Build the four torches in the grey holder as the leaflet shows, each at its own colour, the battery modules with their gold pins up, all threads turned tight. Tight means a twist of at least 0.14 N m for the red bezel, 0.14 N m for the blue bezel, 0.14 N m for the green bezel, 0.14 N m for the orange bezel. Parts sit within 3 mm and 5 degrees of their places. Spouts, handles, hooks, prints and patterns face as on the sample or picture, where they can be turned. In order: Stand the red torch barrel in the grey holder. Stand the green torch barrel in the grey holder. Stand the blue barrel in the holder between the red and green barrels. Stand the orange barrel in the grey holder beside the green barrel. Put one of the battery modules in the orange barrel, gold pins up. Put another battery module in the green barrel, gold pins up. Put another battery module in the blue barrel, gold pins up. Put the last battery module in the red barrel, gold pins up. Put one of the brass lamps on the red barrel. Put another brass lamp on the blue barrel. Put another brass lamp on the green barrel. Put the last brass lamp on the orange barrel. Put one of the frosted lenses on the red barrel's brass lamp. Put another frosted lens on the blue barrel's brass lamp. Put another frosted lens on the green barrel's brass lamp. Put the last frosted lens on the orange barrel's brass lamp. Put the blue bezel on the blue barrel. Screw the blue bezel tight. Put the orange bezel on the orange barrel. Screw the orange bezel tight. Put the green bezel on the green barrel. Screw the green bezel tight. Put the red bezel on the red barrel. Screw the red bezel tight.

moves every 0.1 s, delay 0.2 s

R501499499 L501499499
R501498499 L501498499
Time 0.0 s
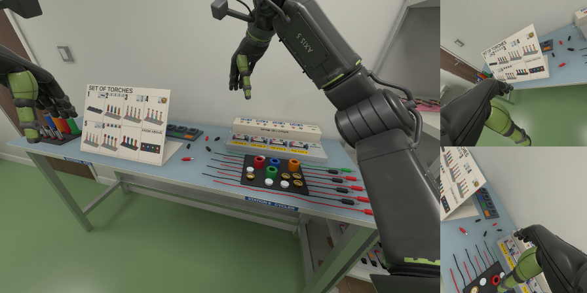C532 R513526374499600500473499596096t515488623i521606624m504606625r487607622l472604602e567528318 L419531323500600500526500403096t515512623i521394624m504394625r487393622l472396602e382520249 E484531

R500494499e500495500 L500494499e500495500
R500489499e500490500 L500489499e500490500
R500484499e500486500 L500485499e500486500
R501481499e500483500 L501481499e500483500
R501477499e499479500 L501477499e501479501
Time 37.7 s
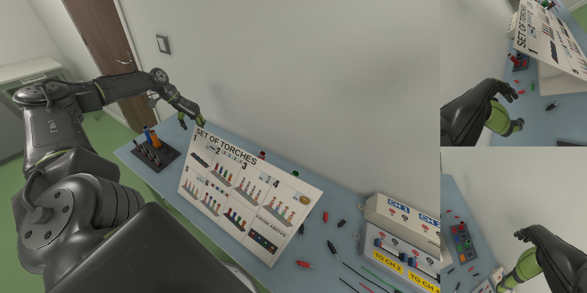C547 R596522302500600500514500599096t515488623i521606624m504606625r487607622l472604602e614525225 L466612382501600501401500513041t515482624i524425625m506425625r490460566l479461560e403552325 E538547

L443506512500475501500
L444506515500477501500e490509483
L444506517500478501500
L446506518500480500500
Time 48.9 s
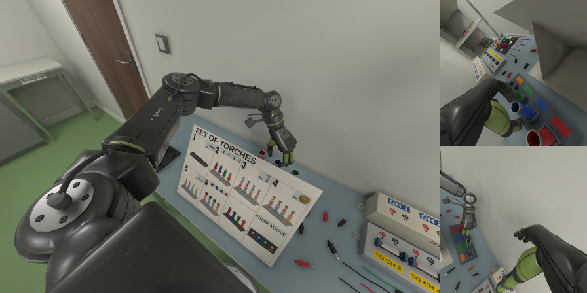C547 R596522302500600500514500599096t515488623i521606624m504606625r487607622l472604602e613525226 L552621347502600501439500580042t514481624i524425625m506423625r490460561l479461555e472554346 E538547

L444487526499470500500e436486496
L443490527499471500500r500500502l500500502
L445493529500472500500r500500502l500500502
L446496529500473501500r500500502
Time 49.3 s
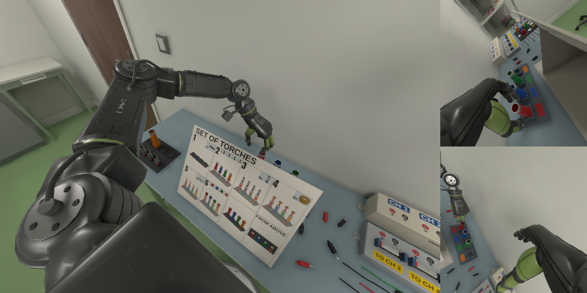C547 R596522302500600500514500599096t515488623i521606624m504606625r487607622l472604602e613525226 L531614358501600501413500549042t514482624i524425625m506425625r490460563l478461557e447546346 E538547

L446498529500473501500r500500502l501500501e456501482
L445499529500471501500e458500479
L445500525500469500500
L445500522500466500500
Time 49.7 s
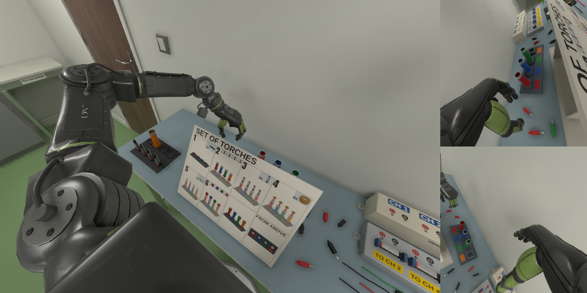C547 R596522302500600500514500599096t515488623i521606624m504606625r487607622l472604602e613525226 L507613371500600501400500508042t514482624i524425625m506424625r490460566l479461559e423546339 E538547

L446500519500464501500
L448500515500465501500
L448502512500464500500
L448502510500464500500
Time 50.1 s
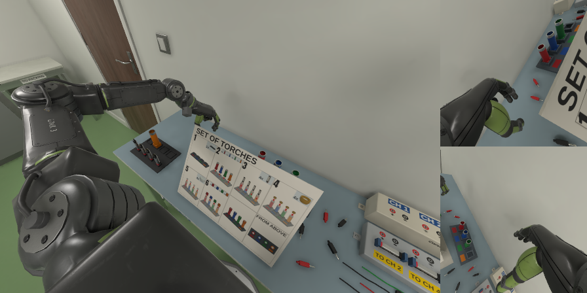C547 R596522302500600500514500599096t515488623i521606624m504606625r487607622l472604602e614525226 L483613381500600501410500457042t514482624i524425625m506424625r490460566l479461559e405550327 E538547

L447503508500464501500
L446504506500463501500
L446504506500463500500
L447505506500464500500
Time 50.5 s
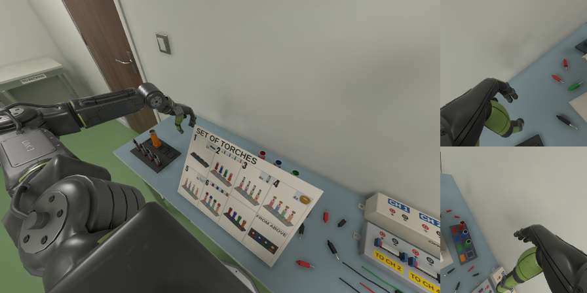C547 R596522302500600500514500599096t515488623i521606624m504606625r487607622l472604602e614525226 L460615386500600500445500416042t514482624i524425625m506424625r490460566l479461559e394558314 E538547

L448505507500464501500
L449505507500464501500
L451504508500466501500e499504497
L456505508500469501500
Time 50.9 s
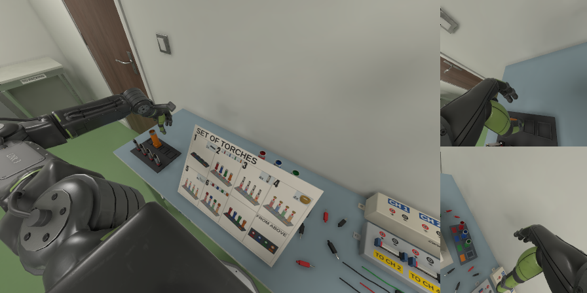C547 R596522302500600500514500599096t515488623i521606624m504606625r487607622l472604602e614525226 L436618390500600500498500400042t514482624i524425625m506424625r490460566l479461559e389561305 E538547

L468507506500477500500
L482508503501486500500
L492504500
L498500499500499501500
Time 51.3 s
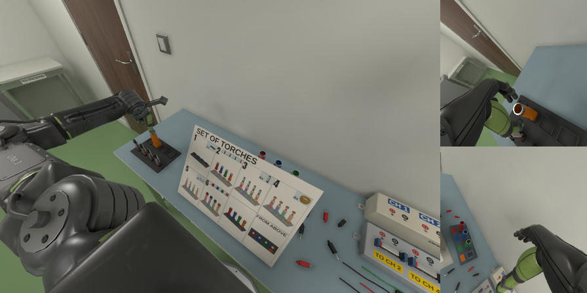C547 R596522302500600500514500599096t515488623i521606624m504606625r487607622l472604602e614525226 L420621393501600500538500407042t514482624i524425625m506424625r490460566l479461559e389562305 E538547

hold
hold
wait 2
L501498498
L502498498
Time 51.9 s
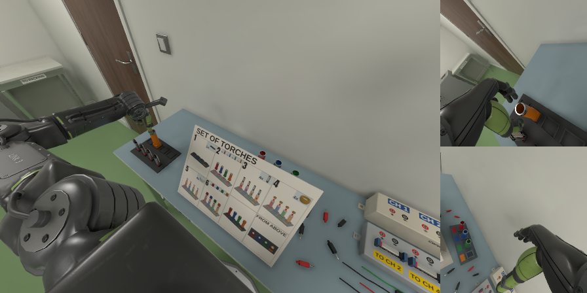C547 R596522302500600500514500599096t515488623i521606624m504606625r487607622l472604602e614525226 L418622394500600500540500409042t514482624i524425625m506424625r490460566l479461559e389561305 E538547

hold
hold
hold
L500509501
L501520502
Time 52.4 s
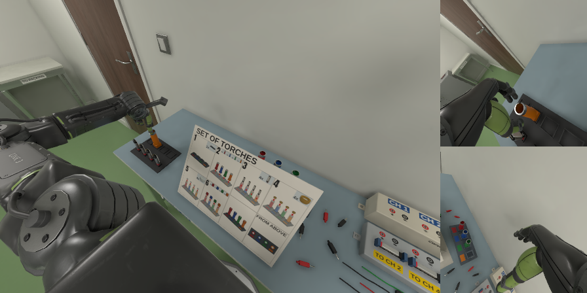C547 R596522302500600500514500599096t515488623i521606624m504606625r487607622l472604602e614525226 L419622394500600500540500409042t514482624i524425625m506424625r490460566l479461559e389561305 E538547

L501522501
L501517500e504492509
L500509499
hold
